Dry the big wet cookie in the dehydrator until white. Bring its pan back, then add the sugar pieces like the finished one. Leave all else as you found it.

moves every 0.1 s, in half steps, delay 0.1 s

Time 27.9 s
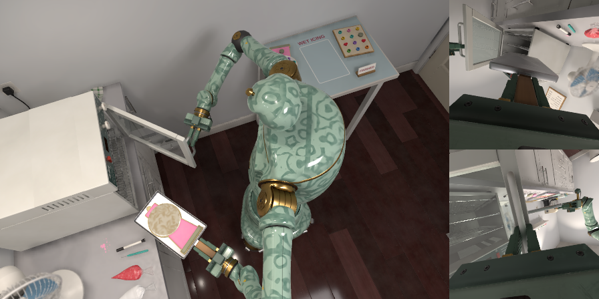C565 R443797396467525409594500466012e502756497 L452798293419507558441500419028e517730234

R521502604500482500500e550470530 L489492535504516504500
R515502590502486500500 L492492527504512504500
R506502569502492500500 L492494519504510504500
R501502538502496500500
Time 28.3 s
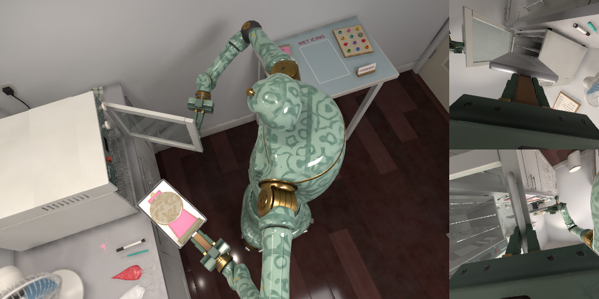C565 R449797415480526406598500479012e512750504 L451798300427507568432499427028e516732234

R497502514 L498496504
R496502504
L500496500506500502500
hold
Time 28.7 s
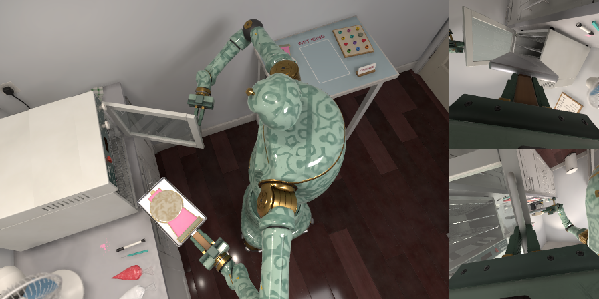C565 R449797418481526405598500480012e514749504 L450797301428506569431499428028e515733234

hold
hold
L498496502
R496502502500502502500 L489496513
L475496532504498504500
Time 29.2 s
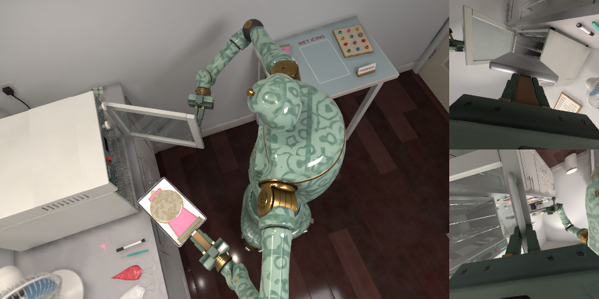C565 R449797418481526405598500480012e514749504 L450798301428506569431500427028e515733234

L460496551504496504500
L449496564504496504500
L442494575506494504500
L439494579505492506500
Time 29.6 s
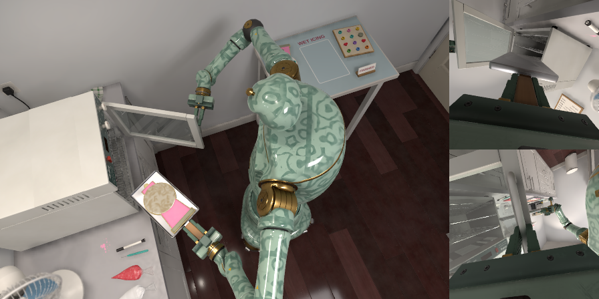C565 R449797418481526405598500480012e514749504 L440798314425506565434500424028e509743235

L437496581504490504500
L435494579504490504500
L433494579504490504500
L433494577504488504500
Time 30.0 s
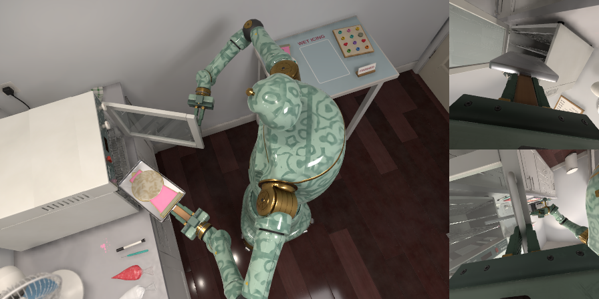C565 R449797418481526405598500480012e514749504 L428798328420505560440500420028e501755239

L432496575504488504500
L426494570503486506500e429556560
L422494568503486506500e428546566
L418494565502484504500e434544571
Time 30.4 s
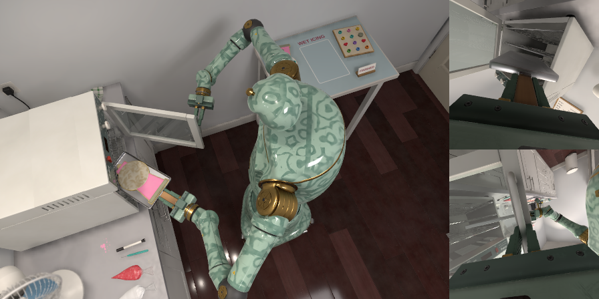C565 R449797418481526405598500480012e514749504 L413798343414505551449500414028e487768250

L417494557502484504500e440538573
L413494553504484504500e444532576
L410494543504482504500e450524576
L405496532502480504500e454518576
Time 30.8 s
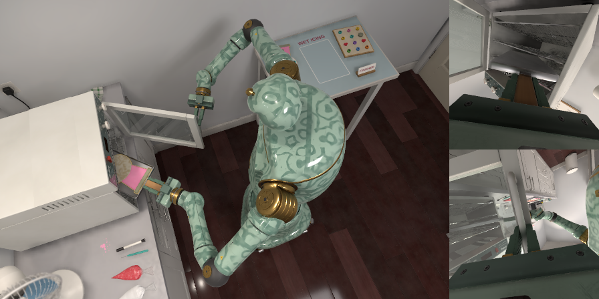C565 R449797418481526405598500480012e514749504 L393798356408506538462501408028e471777270

L402496524501480506500e458512575
L398496518501480506500e462508577
L401494512502478504500e465504581
L403496510502476504500e467502586
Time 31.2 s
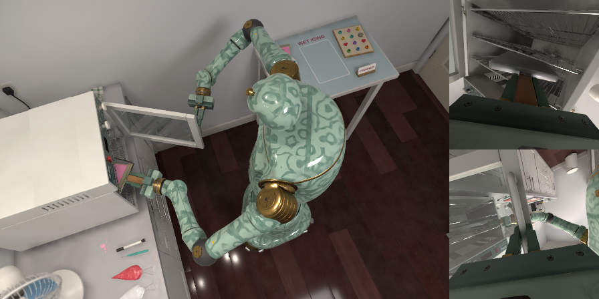C565 R449797418481526405598500480012e514749504 L375798360404505526474501403028e464778282

L415498505502476504500e473502582
L434502497500476506500e482502573
L454502492500480506500e489500557
L467502491500486506500e494500546
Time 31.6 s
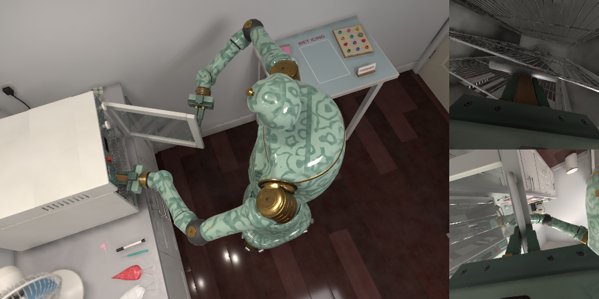C565 R449797418481526405598500480012e514749505 L359798360400505509491501400028e458778299

L470504494502490504500e497500538
L468510497e497498538
L470514500e497498536
L474510500498500502500e498496528
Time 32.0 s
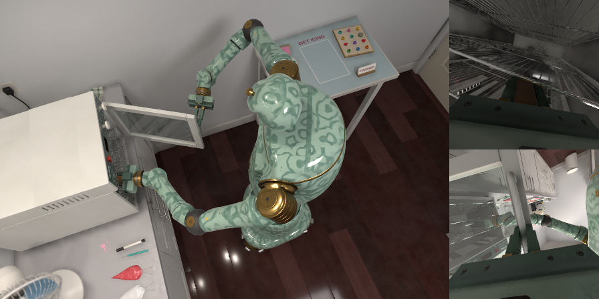C565 R449797418481526405598500480012e514749504 L352801359400505503497502400028e457778308

L484506499496500498524e498496520
L492504499e499498508
hold
hold
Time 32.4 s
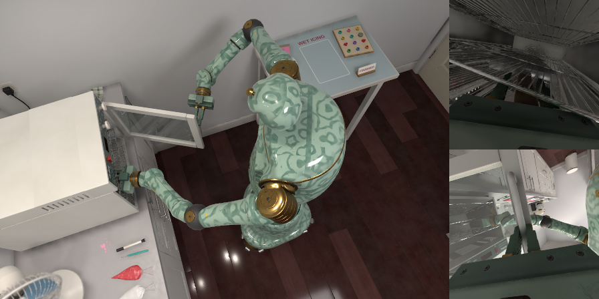C565 R449797418481526405598500480012e514749504 L350802359400506503497500400052e456777312

L510498499500500498500
L530498498498500496500
L552496496499500494500
L571492496501500492500
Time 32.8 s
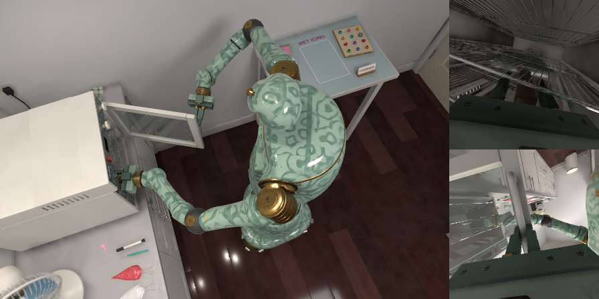C565 R449797418481526405598500480012e514749504 L354802359400508503497500400052e457778309

L583482497501500492500
L585472497
L581466497e510496451
L570466498
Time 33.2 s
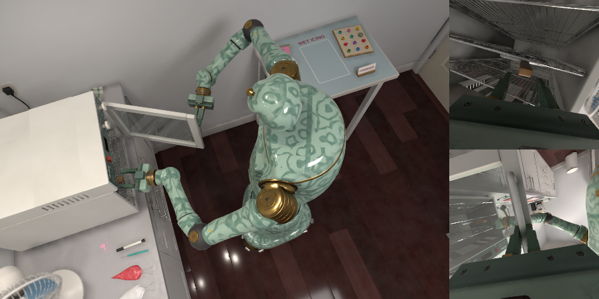C565 R449797418481525405598500480012e514749504 L371797359401512504496500400052e460780295

L556470499
L544478500
L528486498
hold
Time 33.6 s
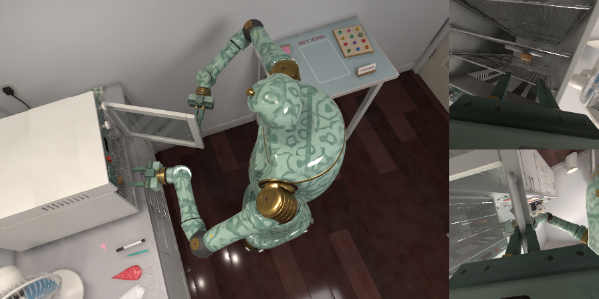C565 R449797418481525405598500480012e514749504 L382792358401512504496500400052e462779289

hold
hold
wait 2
L498502502
hold
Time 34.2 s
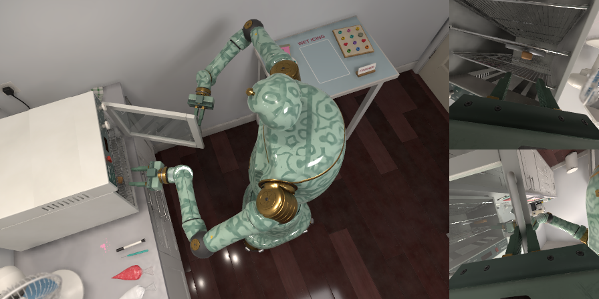C565 R449797418481525405598500480012e514749504 L383791358401512503497500400052e462779288

hold
hold
L520502480500502500500
L542502459500506500500
L559504441500508500500
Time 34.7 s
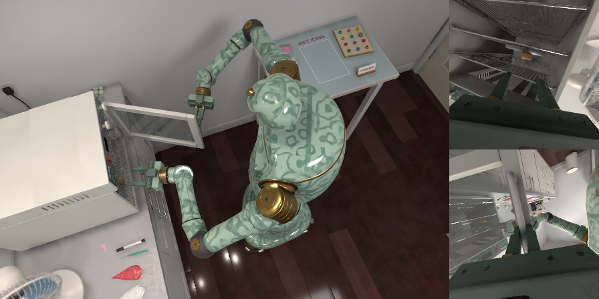C565 R449797418481525405598500480012e514749504 L384792357401512504496500400052e463779287

R495502494502502500500 L568504433500508500500
R489502467502508500500 L570504430500508500500
R483502436502514500500 L570504430500508500500
R473502409502518500500 L570506430500508500500
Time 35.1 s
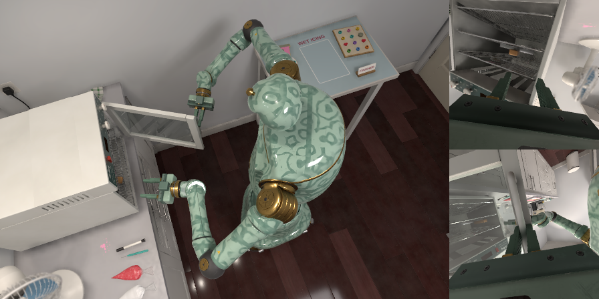C565 R449797415478525406597500478012e513750504 L398792344401512510490500400052e472777269

R466502397502518500500 L570506430500510500500
R459504394502520500500 L570506430500510500500
R452504398500520502500 L570506432500508500500
R446504401500522502500 L570506432500508500500
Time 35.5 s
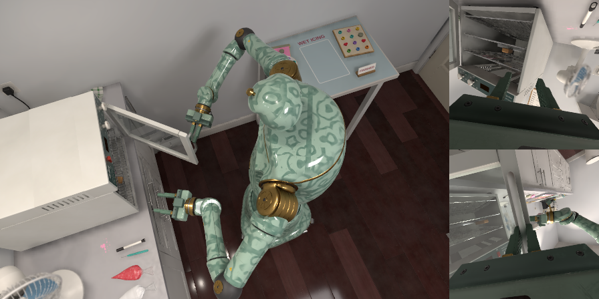C565 R443797395465526410593500464012e503756498 L414793329402512517483500401052e485770252

R442504405502522500500 L568504433500510500500
R434504406502522500500 L557504444500508500500
R429504408502520500500 L542504459500506500500
R423504413502520500500 L522502478
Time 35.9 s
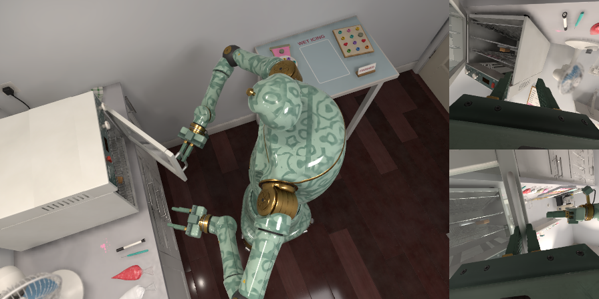C565 R430797371449525418585500447012e486768478 L429795315403512523477500403052e501756239

R418504419502522500500
R414502423502522500500
R411502430502522500500
R417502441502520502500e466504405
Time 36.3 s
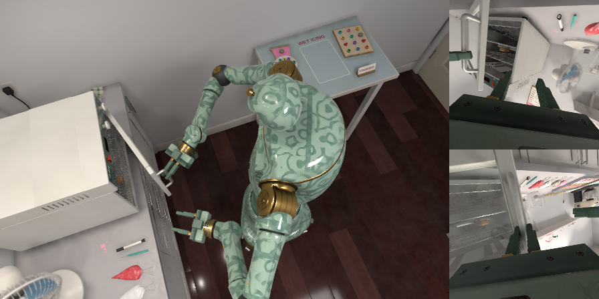C565 R415797356438526426577500436012e478773463 L431795313404512524476500403052e502754239

R424502452500516502500e475498414
R431502460500514500500e480496422
R437500467502514500500
R452500476502510500500
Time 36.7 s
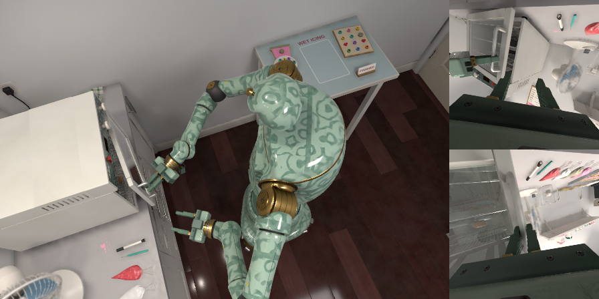C565 R398797343428525435567500426012e472773440 L431795313404512524476500403052e502755239

R467500485502506500500
R477500490502504500500
R481500492502504500500
R483500493
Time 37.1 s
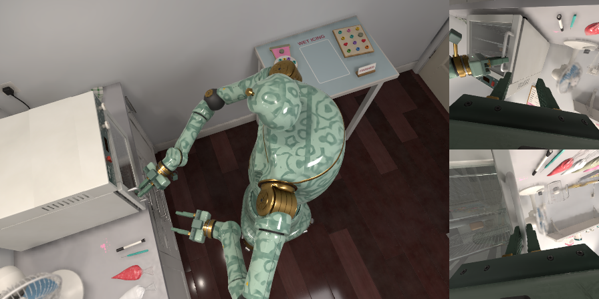C565 R391797340425525439563500423012e471773434 L430795313404512524476500403052e502754239

R484500495500502500534
R492500497
hold
R500500498502500500500
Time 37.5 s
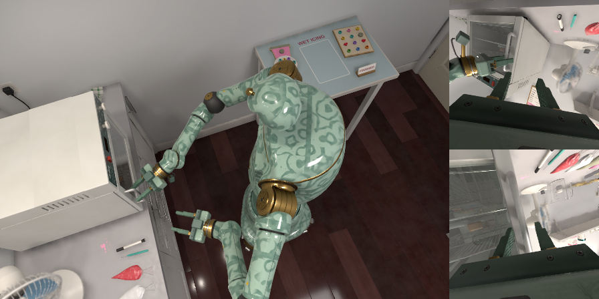C565 R388797339424525440562500421046e471772430 L430795313404512524476500403052e502754239

R506498502
R523490518
R539480535500502500500
R540460547500506498500
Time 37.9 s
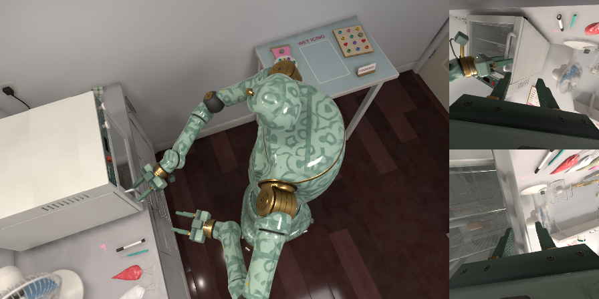C565 R390796341424526441561500421046e471773436 L430795313404512524476500403052e502754239

R530438553502512498500e495476560
R512420551502518496500e488462543
R498412546502522496460e486456527
R492408546502522494460
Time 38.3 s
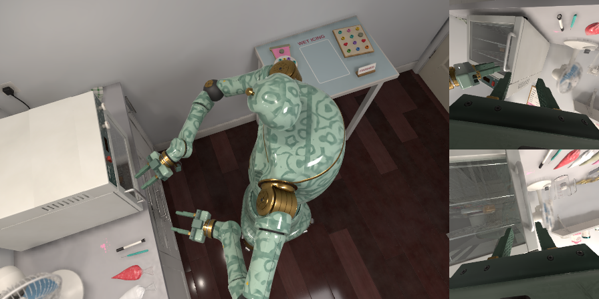C565 R395785350420528447555500417046e470769445 L430795313404512524476500403052e502754239

R490408547502522494463
R492410546502522496500
R490412543502522496500
R479424532502518496500e486452495
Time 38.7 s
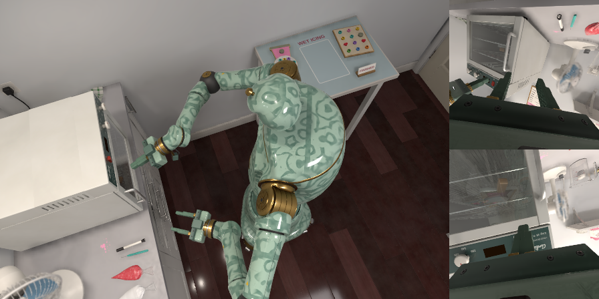C565 R393764361413532463539500408000e467758448 L430795313404512524476500403052e502754239

R468440517502514496500e487452485
R459460505
R460480495500504500500
R474492494
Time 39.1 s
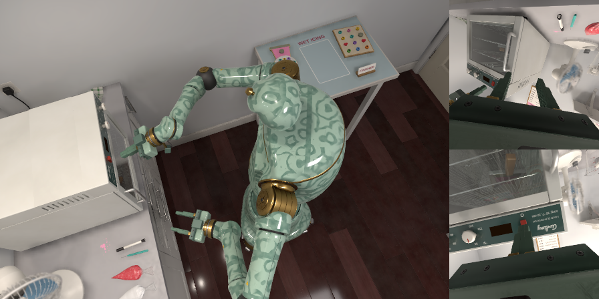C565 R387754365411534470532500405000e465751445 L430795313404512524476500403052e502754239

hold
hold
hold
hold
